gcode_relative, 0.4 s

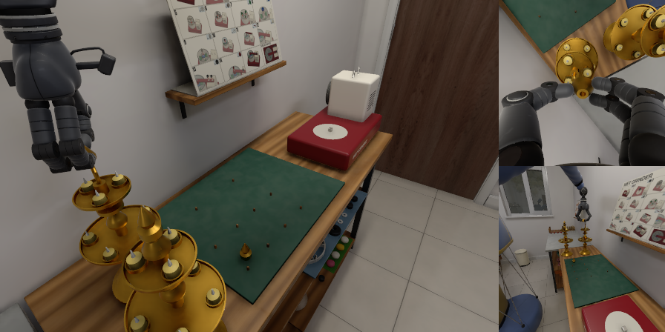R 863 30 1146, 3 5 -100, -77 63 1, 26, tips 0 -25 160, 15 24 161, -15 23 160. Base. Camera 421 185 1373, 47 -67 -57, -84 -55 -5

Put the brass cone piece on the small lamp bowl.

G91 G1 X13.4 Y-11.1 Z-13.3 A-1.5 B-0.6 C0.1 S11.3
